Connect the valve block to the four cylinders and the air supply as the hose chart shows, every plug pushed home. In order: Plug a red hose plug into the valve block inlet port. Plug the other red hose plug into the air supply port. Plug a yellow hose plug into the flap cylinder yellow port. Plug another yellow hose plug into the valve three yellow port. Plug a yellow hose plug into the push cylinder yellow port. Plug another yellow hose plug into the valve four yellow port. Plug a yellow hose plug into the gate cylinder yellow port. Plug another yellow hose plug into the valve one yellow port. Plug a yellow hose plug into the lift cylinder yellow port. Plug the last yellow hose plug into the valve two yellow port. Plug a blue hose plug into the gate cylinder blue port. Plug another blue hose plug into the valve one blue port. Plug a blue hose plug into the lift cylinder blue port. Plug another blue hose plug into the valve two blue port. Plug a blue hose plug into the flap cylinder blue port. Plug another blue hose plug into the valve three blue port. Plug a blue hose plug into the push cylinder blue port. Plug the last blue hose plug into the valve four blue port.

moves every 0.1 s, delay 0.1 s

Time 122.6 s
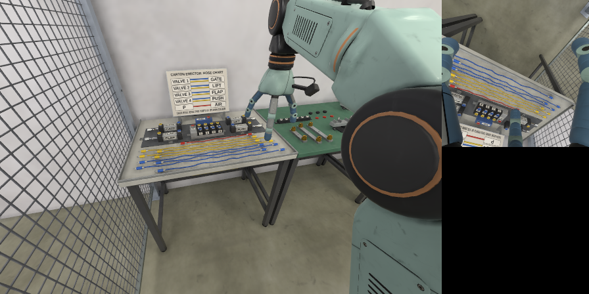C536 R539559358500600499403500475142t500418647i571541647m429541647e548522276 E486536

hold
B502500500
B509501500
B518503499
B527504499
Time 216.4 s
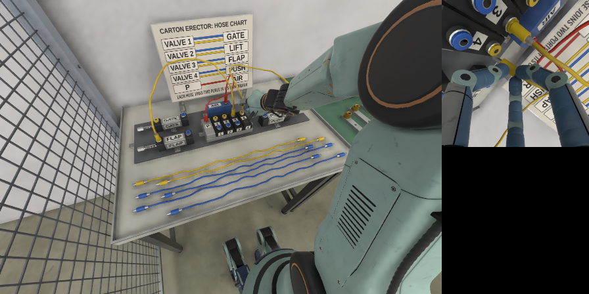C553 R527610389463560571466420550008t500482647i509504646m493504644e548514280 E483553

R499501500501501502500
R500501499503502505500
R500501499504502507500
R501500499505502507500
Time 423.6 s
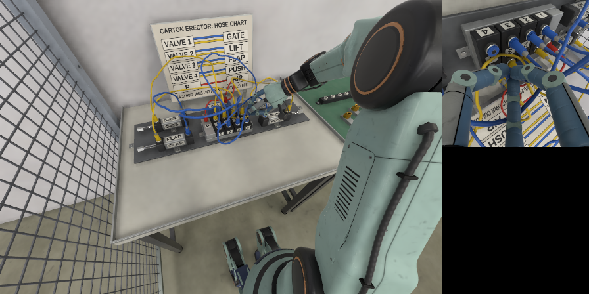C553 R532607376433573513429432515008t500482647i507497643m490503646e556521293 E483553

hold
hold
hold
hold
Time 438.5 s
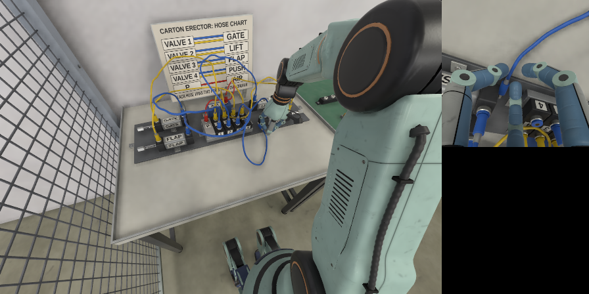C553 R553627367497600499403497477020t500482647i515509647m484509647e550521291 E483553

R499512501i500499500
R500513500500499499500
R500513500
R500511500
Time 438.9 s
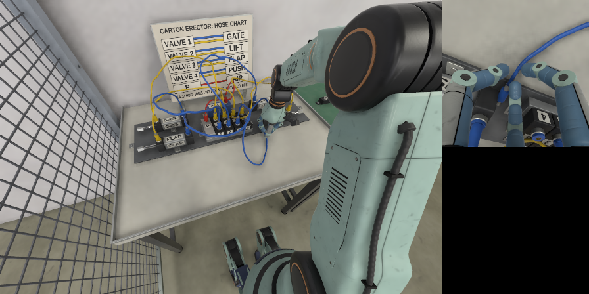C553 R553632368500600500403500474020t500483647i516509647m484509647e549522294 E483553

R500509500
R500507500
hold
Rm500501501
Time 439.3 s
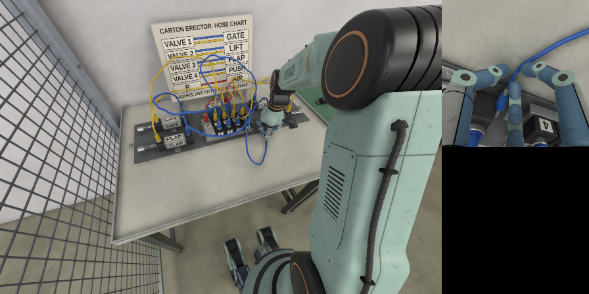C553 R553635368500600500403500474019t500483647i516508647m485508646e549523296 E483553

Ri500501500
hold
Ri499501500m499502501
hold
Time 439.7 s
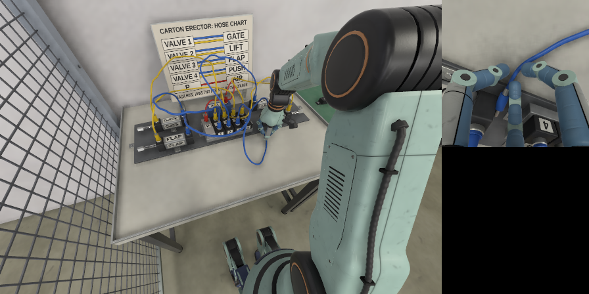C553 R553635368500600500403500474019t500482647i516508647m485508646e549523295 E483553

hold
hold
R500500498t500495500i504504500m494505501
R499498497i505504500m493506501
R499498497
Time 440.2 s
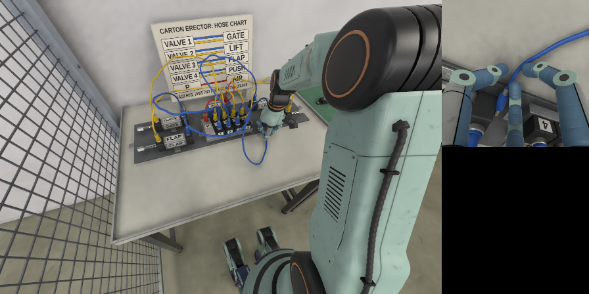C553 R552635367500600500403500474024t500480647i517510647m483510646e549523295 E483553

R499499497i502500500m497502500
R500501498m501499500
R500502499m502498500
R500503500
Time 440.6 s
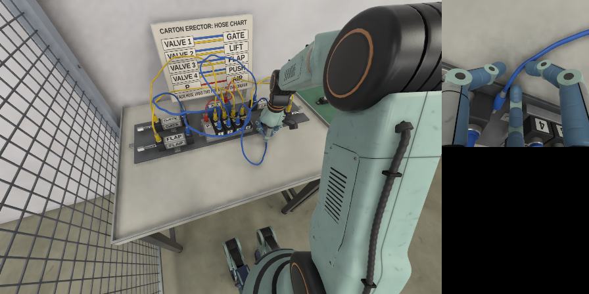C553 R552635366500600500403500474031t500478647i520512646m479513647e549523294 E483553

hold
R500501500
hold
hold
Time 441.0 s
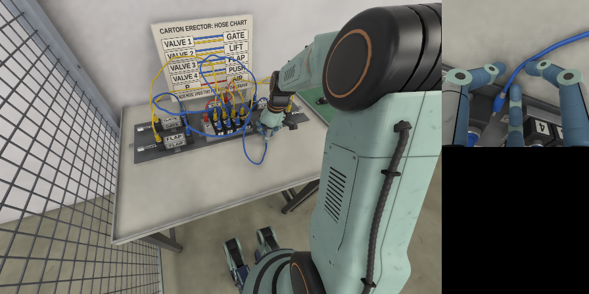C553 R552635366500600500403500474029t500478647i520511646m480512647e549523295 E483553

hold
R499501501t500505500i496498501m505497500
R499502503i496498500
R499502504t500505500i495498500m505497500
R499501503t500505500i495497500m505497500
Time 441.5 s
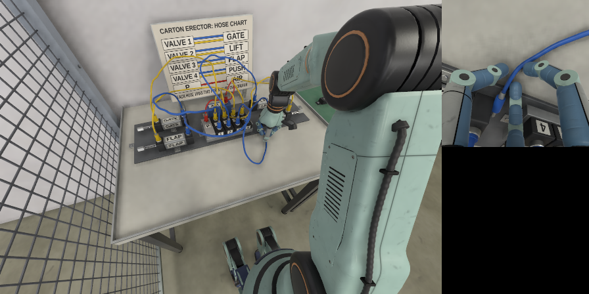C553 R552636367500600500403500474021t500482647i517510647m484510647e549523295 E483553

R499501503t500505500i495497500m505497500
R499501503t500505500i495497500m505497500
R499500504t500505500i495497499m505496499
R499500504t500505500i495497500m505496500
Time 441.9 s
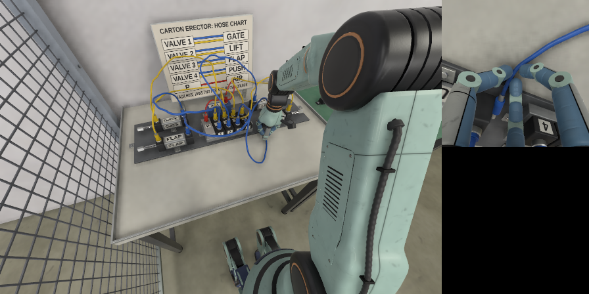C553 R551636368500600500403500474011t500487647i512507647m489507647e549524296 E483553

Rt500506499i494497499m506496499
R499501501i494496499m502498499
R499501501t500502498i493496498
hold
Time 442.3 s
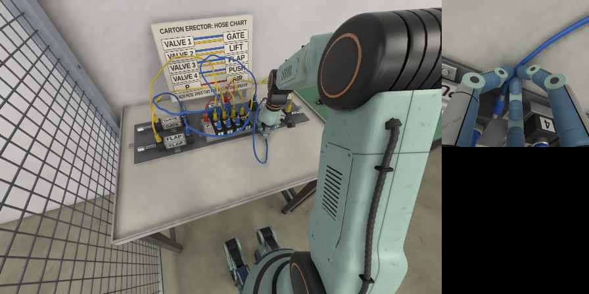C553 R551636369500600500403500474006t500488648i509506648m490506648e549524297 E483553

Rt500506497i494496496m507495496
Rt500511495i490494493m512492493
Rt500515493i485491490m517490490
Rt500515493i485491490m516490490
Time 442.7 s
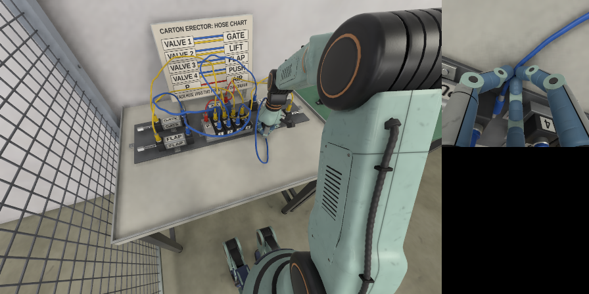C553 R551636369500600500403500474004t500489647i507505647m492506647e549524297 E483553

hold
hold
hold
hold
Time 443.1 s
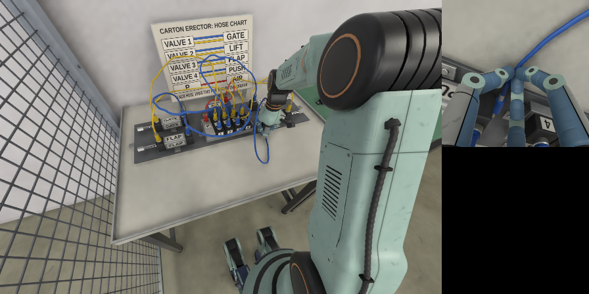C553 R551636369500600500403500474001t500490647i506505647m495506646e549524297 E483553

hold
R500496500
R500492500
R500486500
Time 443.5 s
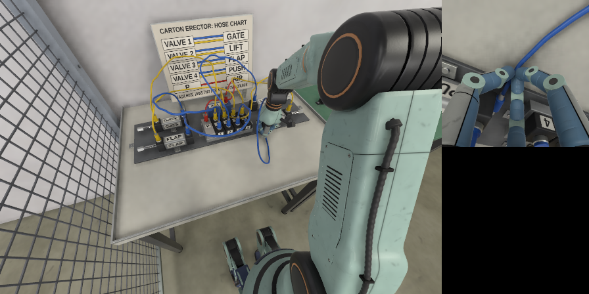C553 R551635369500600500403500474001t500490647i506505647m495506646e549524296 E483553

R501482499
R503480497500503500500
R505479494500506500500
R509480486500511500500
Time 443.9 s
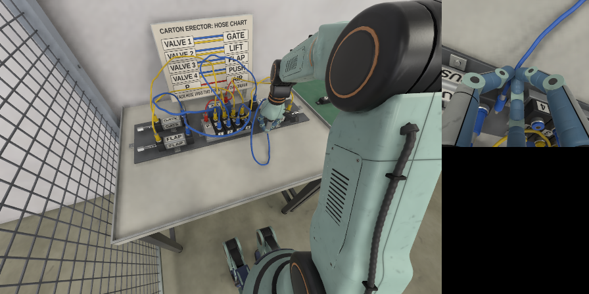C553 R552627368500600500403500477001t500490647i506505646m495506646e549522293 E483553

R514481479500517500500
R519482473500522501500
R522483470500525500500
R522483469499526500500
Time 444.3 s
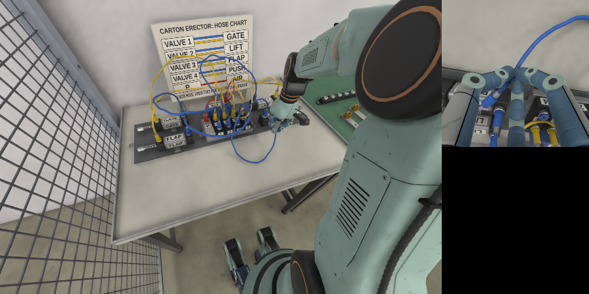C553 R560618357500600501400500509001t500490647i506505646m495506646e550514280 E483553

R521483469499526500500
R522482469499526500500
R522483470499525500500
R523486474499526500500
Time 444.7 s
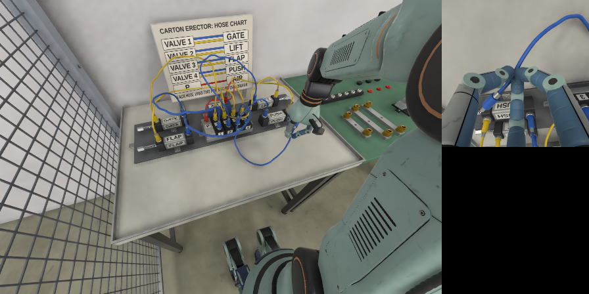C553 R568611345500600501409500542001t500490647i506505646m495506646e551511270 E483553

R524492480499526500500
R527501493499526500500
R530509504499526499500
R531515513500525499500
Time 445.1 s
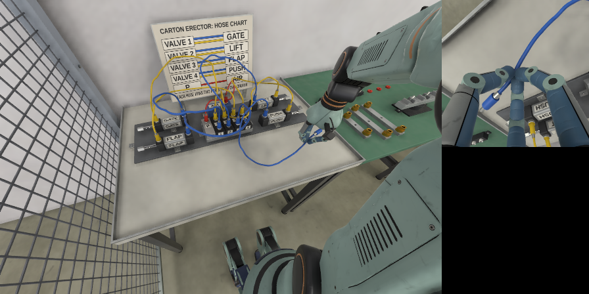C553 R579609339499600500433500574001t500490647i506505646m495506646e551509265 E483553

R530519517500525500500
R526521515500522500500
R520523512500517499500
R512527508500511499500
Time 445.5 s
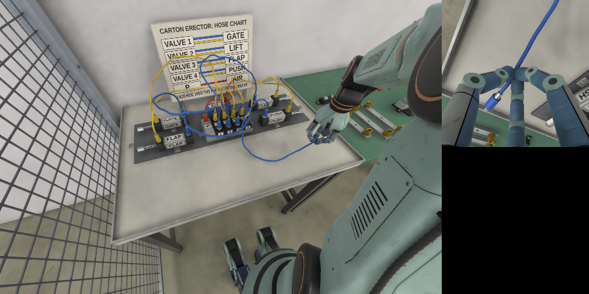C553 R591618345499600500462500593001t500490647i506504646m495506646e556513276 E483553

R505528504501505499500
R499527501501502500500
R496523499
R495518498
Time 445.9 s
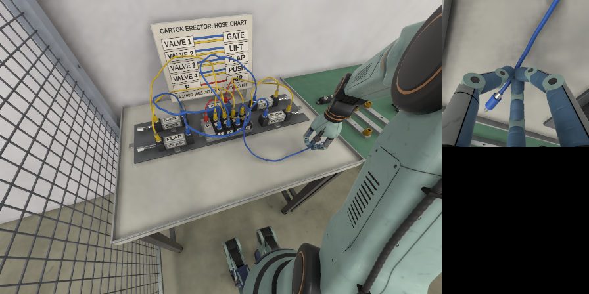C553 R593629347500600500470500595001t500490647i506504646m496506646e560516283 E483553

R495513498
R495509498
R496506499
hold
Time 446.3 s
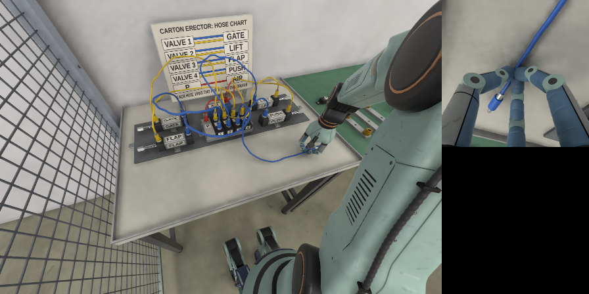C553 R591635346500600500470500595001t500490647i506504646m496506646e560517285 E483553

hold
hold
hold
R500501500t500513493
Rt500507495i493495494m506493494
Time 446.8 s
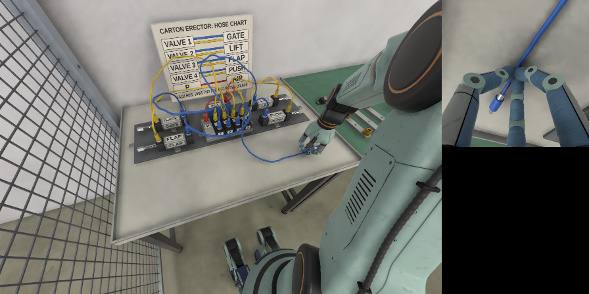C553 R591635346500600500470500595001t500490647i506504646m496506646e560517286 E483553

Rt500497498i503502498m495499498
Rt500491499i511506500m488504500
Rt500490500i512507502m486504502
Rm489504502
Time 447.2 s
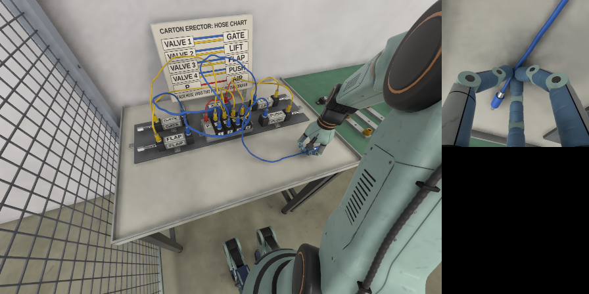C553 R591635346500600500470500595008t500486646i509505644m491506645e560517286 E483553

Rt500497500i504502501m496502501
hold
Rt500501500
hold
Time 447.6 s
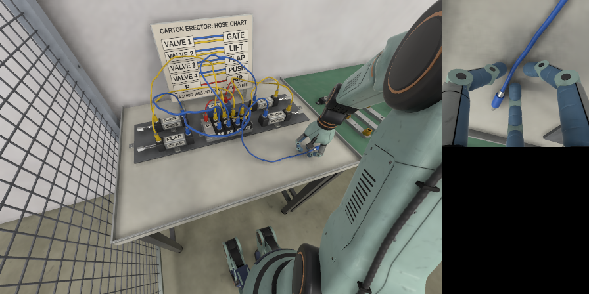C553 R591635346500600500470500595025t500479646i518510647m482510647e560517286 E483553

R500499500
R500498500
R500496500
R501492500
R502487500
